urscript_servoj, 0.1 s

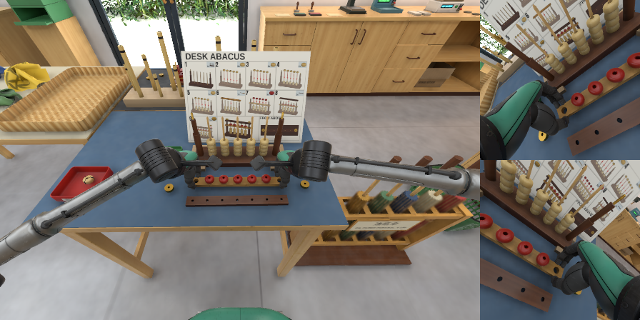R joints 81 51 -92 120 35 -72 79, 491 -121 24, -1 0 -100, 100 0 -1, 23, tips 15 28 124, 23 66 125, 7 66 125, -9 40 59, -21 40 54. L joints 43 46 -50 121 25 -82 57, 490 138 24, -1 0 -100, -100 0 1, 23, tips 15 -27 124, 24 -65 126, 6 -65 125, -10 -40 59, -21 -40 53. Torso joints 207. Base. Camera 160 0 473, 67 0 -74, 0 -100 0
servoj([1.4218, 0.8977, -1.6064, 2.1004, 0.6189, -1.2546, 1.3743]) # right
rq_move(193) # right
set_thumb([0.015, 0.028, 0.124]) # right
set_index([0.023, 0.066, 0.125]) # right
set_middle([0.007, 0.066, 0.125]) # right
set_ring([-0.009, 0.040, 0.059]) # right
set_little([-0.021, 0.040, 0.054]) # right
servoj([0.7469, 0.7961, -0.8692, 2.1147, 0.4342, -1.4353, 0.9901]) # left
rq_move(193) # left
set_thumb([0.015, -0.027, 0.124]) # left
set_index([0.024, -0.065, 0.126]) # left
set_middle([0.006, -0.065, 0.125]) # left
set_ring([-0.010, -0.040, 0.059]) # left
set_little([-0.021, -0.040, 0.053]) # left
set_torso([0.207])
set_base([0.000, 0.000, 0.0000])

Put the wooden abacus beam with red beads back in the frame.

servoj([1.4775, 0.9081, -1.5991, 2.1260, 0.6791, -1.2820, 1.3614]) # right
rq_move(232) # right
set_thumb([0.016, 0.042, 0.120]) # right
set_index([0.023, 0.059, 0.124]) # right
set_middle([0.006, 0.059, 0.123]) # right
set_ring([-0.009, 0.040, 0.057]) # right
set_little([-0.021, 0.041, 0.052]) # right
servoj([0.7806, 0.7948, -0.8429, 2.1415, 0.4764, -1.4892, 0.9780]) # left
rq_move(233) # left
set_thumb([0.016, -0.040, 0.121]) # left
set_index([0.023, -0.057, 0.123]) # left
set_middle([0.005, -0.060, 0.123]) # left
set_ring([-0.010, -0.041, 0.057]) # left
set_little([-0.021, -0.040, 0.052]) # left
set_base([0.000, 0.000, -0.0003])
